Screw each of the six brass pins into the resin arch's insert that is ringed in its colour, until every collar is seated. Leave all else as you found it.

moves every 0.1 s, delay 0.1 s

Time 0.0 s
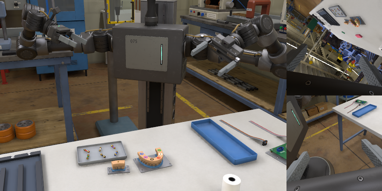C522 R435555553589542482485490402110e354571610 L552557483424533444565540436110e649573539

hold
R500498500 L500498500
R500492500e500492500 L500492500e500492500
R500483500e500483500 L500483500e500483500
R500475500e500476499 L500475500e499476499
R500472501e500474498 L500471501e498475497
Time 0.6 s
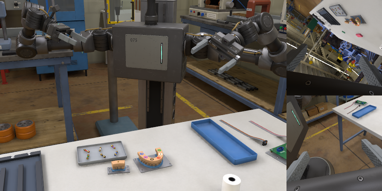C522 R435551553589542482485490402110e354565610 L552553483424533444565540436110e649567539

R500472500e500474498 L500472500e498475498
R500474500e500475499 L500474500e500475500
R500476500e500476500 L500476500e500476500
R500476500e500476501 L500476500e500476500
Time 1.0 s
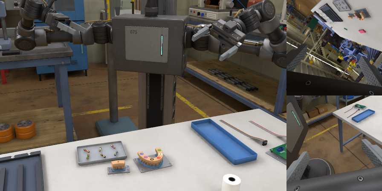C522 R435541553589542482484490402110e354558609 L552543483424533444565540436110e648560538

R500478500e500478500 L500478500e500478500
R500479500e500479500 L500480500e500479501
R500483500e500481503 L500483500e502480504
R500490500e499487503 L500490500e502487504
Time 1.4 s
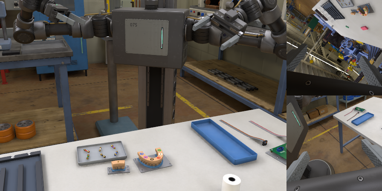C522 R435532553589542482485490402110e354547610 L552534483424533444565540436110e649549538

Le502494503
hold
hold
L500499500
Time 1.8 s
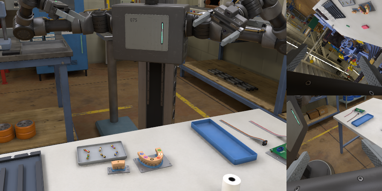C522 R435530553589542482484490402110e354546610 L552532483424533444565540436110e649548539

hold
L497502499500501498460
L488509494500503494460
L478517489499506490460
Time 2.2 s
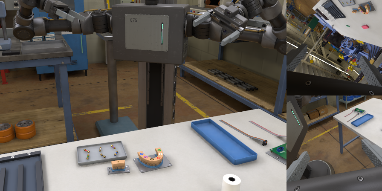C522 R435530553589542482485490402110e354546610 L552533483424534444565539435110e647548536

L469524484499507487460e470498464
L464528481499507486460e472492468
L460531480499508487460e467492467
L458534479500508487460e465493468
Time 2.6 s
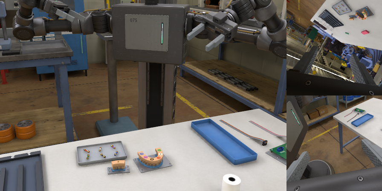C522 R435530553589542482484490402110e354546610 L541541478426544450565529430061e638547526

L457536478500508488466e461498468
L457536477500508488500e457501469
L457536478499509488500e458497472
L457535478499509488500e457496475
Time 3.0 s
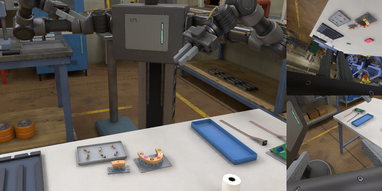C522 R435531553589542482484490402110e354546610 L525554469429556458560519422013e624546514

L457536478499509489500e453498476
L457535478500509489500
L457537478500509489500
L457536478500510490500
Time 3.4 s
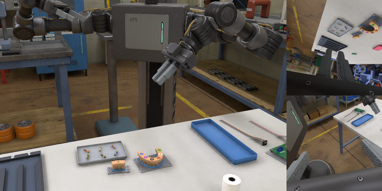C522 R435530553589542481484490402110e354546610 L508568461433567466552509415013e606546505

L457537479500510490500
L458537480500510490500
L461535481501511490500
L465533483501511490500
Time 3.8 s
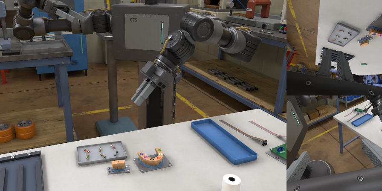C522 R435530553589542482484490402110e354546610 L492582453439576476541503409013e584545499

L471528486501511491500
L479522491500509492500
L489511495
hold
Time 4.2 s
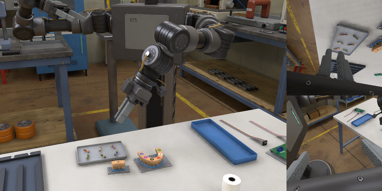C522 R435530553589542482484490402110e354546610 L480594447447584486526500403013e559541499

L501500500500500500500
L501500500
hold
hold
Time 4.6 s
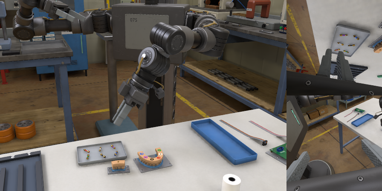C522 R435530553589542482485490402110e354546610 L479594447447584486525500403013e559541499

L498513502
L497527503
L497537504500499500500
L497534502
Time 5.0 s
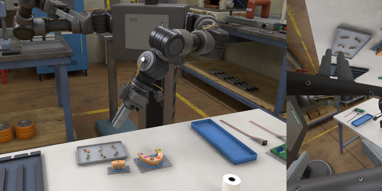C522 R435530553589542481484490402110e354546610 L479599448448584486525500403013e559544499

L498526501
L499515501
L500507500
L501505500
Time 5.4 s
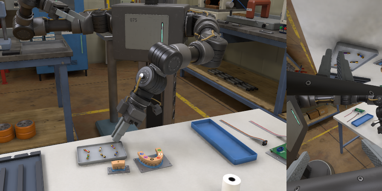C522 R435530553589542482484490402110e354546610 L478609448448584486526500403013e559550499

L501503500
hold
hold
hold
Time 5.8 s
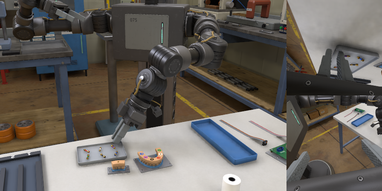C522 R435530553589542482485490402110e354546610 L478611448448584486526500403013e559551499

L500500500500500500496
hold
hold
L500499500500500500497
hold
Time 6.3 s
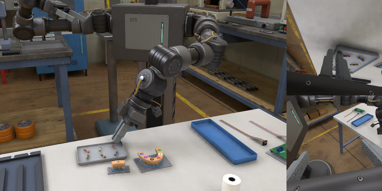C522 R435530553589542482485490402110e354546610 L478611448448584486526500403002e559551499

L500500500500500500497
hold
hold
L501499501500500500505
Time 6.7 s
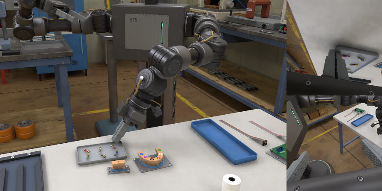C522 R435530553589542482484490402110e354546610 L478611448448584486526500403002e559551499

L502499502500499500500
L504499504
L506500506500498500500
L509500508500497500500
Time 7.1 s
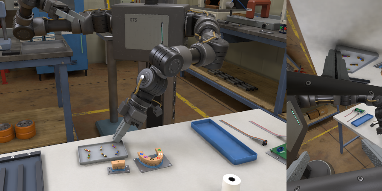C522 R435530553589542482485490402110e354546610 L479611449448584485527500404002e561551499

L511500510500496500500
L514500512500496500500
L516500513500495500500
L518499515500494500500
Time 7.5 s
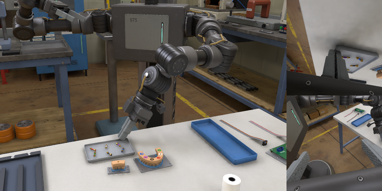C522 R435530553589542482485490402110e354546610 L483611453449584482532499405002e568554499

L520500517501493500500
L522500518501493501500
L524500518500492501500
L524500518500492500500
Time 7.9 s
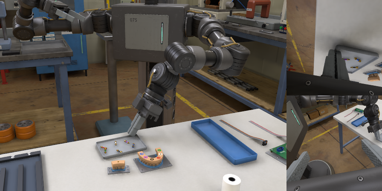C522 R435530553589542482485490402110e354546610 L492611460450584476543500410002e582558500

L524500517500492500500
L523500517501493500500
L524500516500492500500
L524500516500492500500
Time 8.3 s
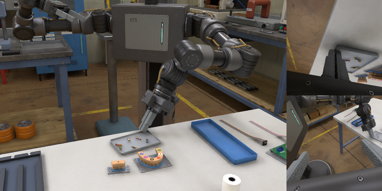C522 R435530553589542482485490402110e354546610 L500611466453584472551500414002e590559502

L525500515500492500500
L523500514501493500500e521496505
L522500513500493500500e519490504
L520500511500494500500
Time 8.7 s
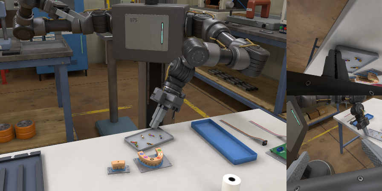C522 R435530553589542482485490402110e354546610 L510611472456584467560500420002e598560504

L519500510500494500500
L516500508501495500500
L514500507500496500500
L511500506500497500500
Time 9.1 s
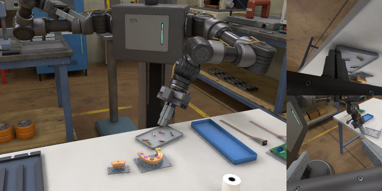C522 R435530553589542482485490402110e354546610 L517611476459584464566500425002e606557506

L509500504500497500500e506492502
L506500503e504490501
Le503490500
L501500501
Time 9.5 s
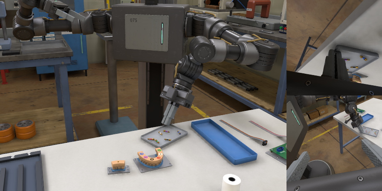C522 R435530553589542482485490402110e354546610 L520611477460584463568500427002e608555507

L501500500500499500511
hold
hold
hold
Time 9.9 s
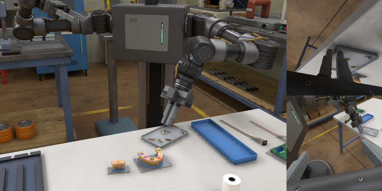C522 R435530553589542482484490402110e354546610 L520611477460584462569500427013e608554507

L500498500
L500491500
L500484500e499484498
L500486501
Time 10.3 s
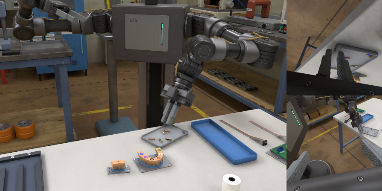C522 R435530553589542482485490402110e354546610 L520608477460583462569500427013e608552506

L500493501
hold
hold
hold
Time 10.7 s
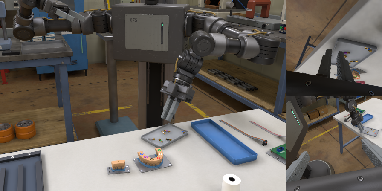C522 R435530553589542482485490402110e354546610 L520606477460584462569500427013e608550506

L500500500492519491500
L500500500483537483500
L500500500477548478500
L500500500476550478500
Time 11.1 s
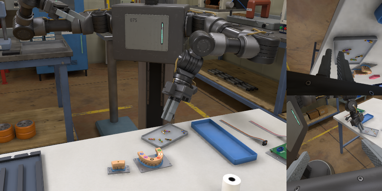C522 R435530553589542482484490402110e354546610 L520606477461584463543481412013e608549506

L500500500477550478500
L500500499480547479500
L501499491492532481500e488481493
Re500501498 L502497481505515483500e472466489
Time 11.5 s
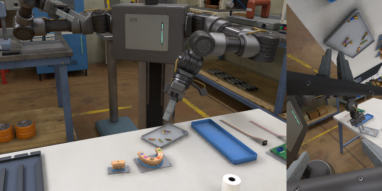C522 R435530553589542482485490402110e354546610 L520607477461585464475452416013e608548506

L503495470513503484500e458458486
L503495464515500484500e451456488
L504497461515500484500e441460490
L505499462514500484500e430465493
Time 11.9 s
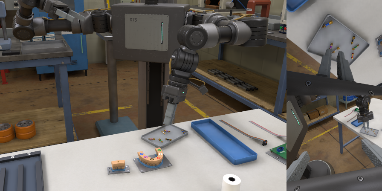C522 R435530553589542481484490402110e354546610 L521605463481597483460477412013e588530500

L503503468514499484500e420475497
L502506475513499485500e414487502
L499505486508499490500
L499501494
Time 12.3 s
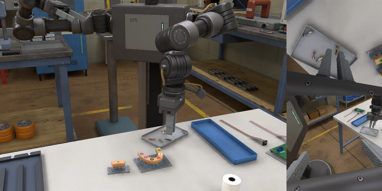C522 R435531553589542482484490402110e354546610 L522607453499600500458500409013e560524500

L501501500500500499500
hold
L501501500
hold
